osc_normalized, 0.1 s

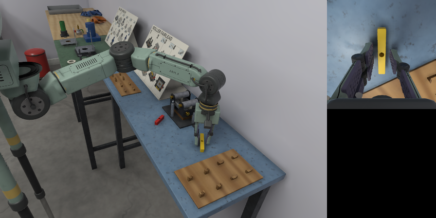R 767 -281 28, 0 0 -100, 81 -58 0, 30. Base. Camera 315 -775 603, 40 72 -56, 88 -47 3

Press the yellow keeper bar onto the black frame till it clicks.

[0.000, 0.000, -0.007, 0.000, 0.000, 0.000, 0.90, 0.000, 0.000, 0.000]
